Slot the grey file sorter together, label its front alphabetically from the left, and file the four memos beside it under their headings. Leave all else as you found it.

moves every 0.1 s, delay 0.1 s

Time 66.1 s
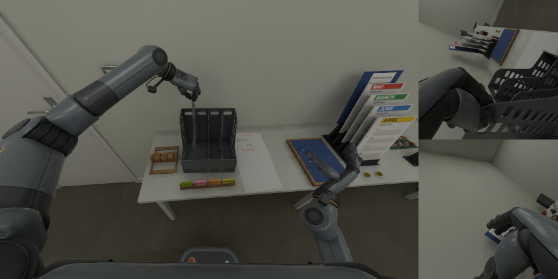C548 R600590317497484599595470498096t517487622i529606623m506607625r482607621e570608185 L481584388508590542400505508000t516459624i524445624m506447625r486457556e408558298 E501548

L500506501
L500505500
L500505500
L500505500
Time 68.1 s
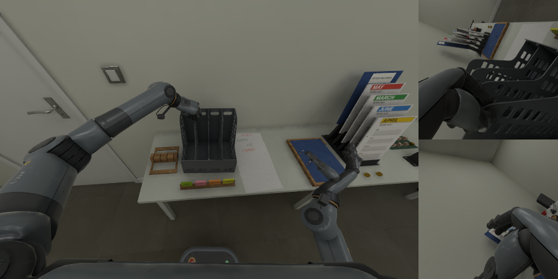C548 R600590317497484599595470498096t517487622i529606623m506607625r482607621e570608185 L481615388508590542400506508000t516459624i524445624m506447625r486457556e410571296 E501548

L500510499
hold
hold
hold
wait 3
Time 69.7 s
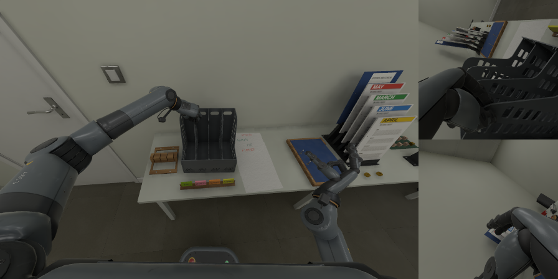C548 R600590317497484599595470498096t517487622i529606623m506607625r487540571e570608185 L481617388508590542400506508000t516459624i524445624m506447625r486457556e410571296 E501548

R489498506505496503500t500511502i499489501m500489500 Lt499500500i500501500m500501500
R478496511511491510500t500511502i499488501m500488500r500500499 L500501499t500501500i500499500m500499500
R468495516520486519500t500511500i499488500m500488500 Lt500501500i500498500m500499500
R467495516524483527500t500510500i499489500m500488500 L500500499t501501499m500498499
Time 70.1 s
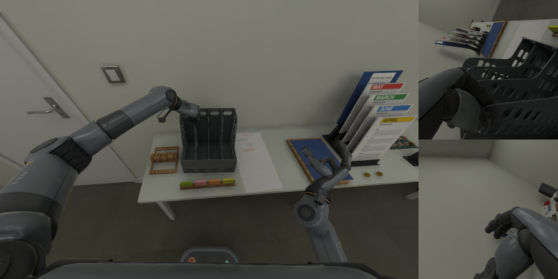C548 R593588320491471595598480504080t517498624i528594625m506595625r487540567e572609187 L481618388508590542400505508001t516462624i524444625m506445626r486457556e410571296 E501548

R473497512523481531500t500509500i499489500m500488500 L500499500t501502499i500497499m500497499
R481500508521481534500t500511500i499489500m500488500 L499491496t501509499i501492500m500491499r500501504
R487502506519481535500t500510500i499488500m500488500 L498478490t500510500i501490501m500490500r500501505
R491502506518481536500t500509500i499488500m500488500 L490471485497498498500i501493501r500501505
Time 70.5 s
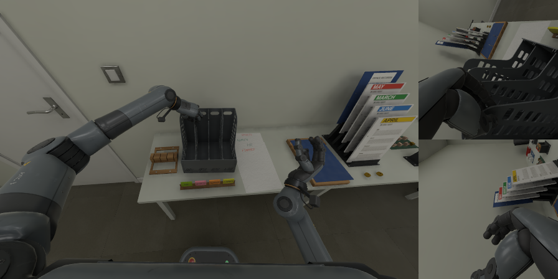C548 R583587324490436576593521530052t517511624i526579625m506580625r487540567e577613196 L481615387508590542400506508012t517467623i525438624m506439625r487458558e409571295 E501548

R494504507516482537500t500509500m500489500 L479471482492495494500i500498500m500497500r500501506
R495506509514483538500t500510500i499494500m500495500 L468476482488493490500r500501505
R494507510513483539500t500503500i500498500m500499500 L461481483486491488500r500501504
R494508510512484539500t500507499i499494499m500495499r500500499 L458485484484490486500e476494478
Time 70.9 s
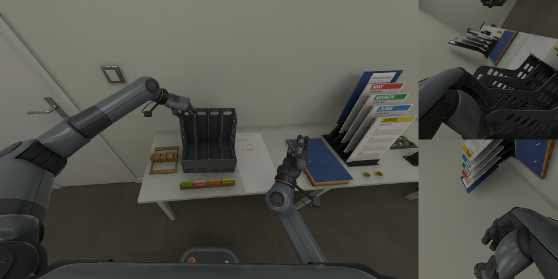C548 R581588327513420559558554561030t517522624i525568625m506568625r487540567e579615202 L471604379515594532401516499022t516472623i525434625m506434625r487460565e400567290 E501548

R495508511511485540500t500503500i500499500m500498500r500500499 L457486484483490486500
R495509512510485541500t500506499i500497499m500498499 L457487485484490486500
R492511513508486541500t501515496i500494498m500494498r500500498 L457489485484489486500
R490512513506487541500t500501500i500501500m500501500r500500501 L457492486483490486500
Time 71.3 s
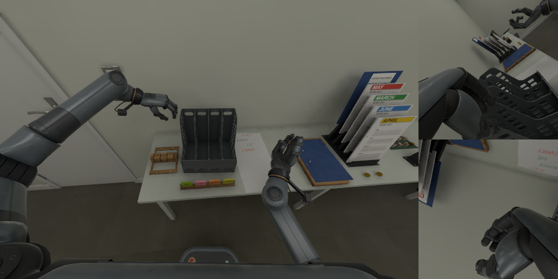C548 R580593332546429553506562578021t517528623i525564624m506565624r487540566e578617205 L453598372531594514408533478022t516473623i525434624m506434625r487460566e390566280 E501548

R487511513505488542500r500500501 L456495487483490487500
R485512513504490543500 L456498488484490487500e489497484
R483513513502492543500e486507509 L456501489484490486500e491498485
R480514512500493543500e500504514 L455504490484490486500e494502489
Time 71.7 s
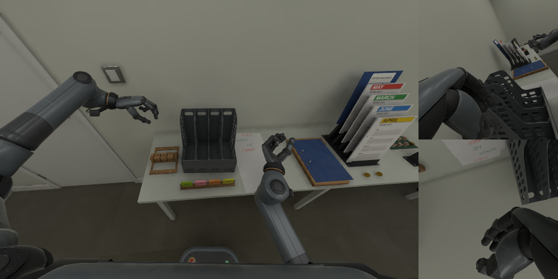C548 R575599338572464559457544579022t517528624i525566624m506566624r487540567e571619208 L435596365549587498422543455022t516473623i525434624m506434625r487460566e385565272 E501548

R478515511498494544500e500504514 L455507492484490487500e497504492
R476516508496496544500e499504514 L456509492484490487500e498505495
R473516506494498544500e498504515 L455510492484490487500e501510497
R470517503492500544500e500503516 L457509492485490487500e503513499
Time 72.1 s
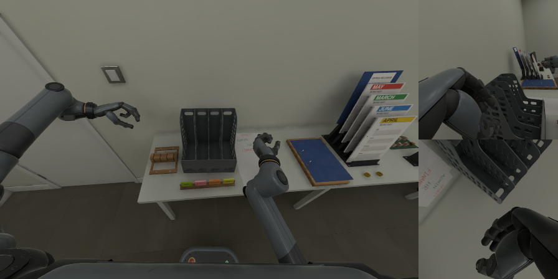C548 R565608342574516565433510574022t517527624i525566624m506567624r487540567e569621213 L416598361567573488439544434022t516473623i525434624m506434625r487460566e383566267 E501548

R468517500490502543500e502503515 L463509493487491488500e505514501
R467519497489504542500e502502514 L471507494490494491500e505511503
R466521495487506542500e500502512 L482505496493496495500
R467523492485508541500e497502509 L491502498496498497500
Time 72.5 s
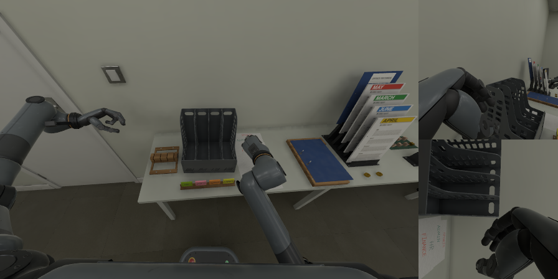C548 R550618341550566556440479577022t517527624i525566624m506567624r487540567e570623220 L402601358579559485455540420022t516473623i525434624m506434625r487460566e384572267 E501548

R466524489483510540500e501501508
R466524485481512538500e501501506
R467523484479514537500e503501506
R468525483478515534500e501501504
